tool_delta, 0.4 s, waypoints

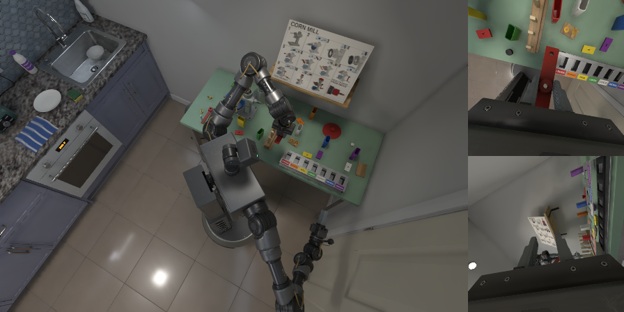R 418 1314 210, 34 -25 91, -3 96 28, 34. L 208 1207 623, 0 100 0, 89 0 -45, 28. Base. Camera 1489, -4 92 38, 100 5 0

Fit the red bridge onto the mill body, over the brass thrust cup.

R499500502500500500500 L501498499500500500472 B500500588
